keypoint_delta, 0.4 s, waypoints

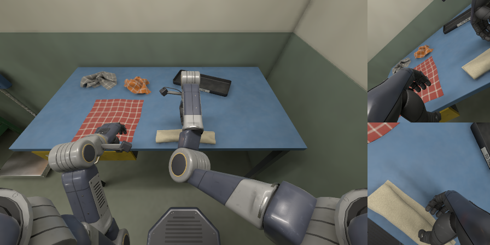R 5 543 409, 3 82 -57, -10 57 82, 43, tips 15 18 125, 21 76 126, 4 76 125, -13 76 122, -27 78 109. L -248 486 284, -1 99 17, 8 17 -98, 60, tips 15 -9 124, 21 -84 125, 4 -84 125, -13 -85 121, -28 -87 109. Base. Head 0 52. Camera 1463, 0 79 61, 100 0 0

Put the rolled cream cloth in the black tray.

R501474458494543545498517575t500495500i500504500m500503500r500503500l500503500 L500500499500499505500500496t500500500i500500500m500499500r500500500l500500500 B500500500
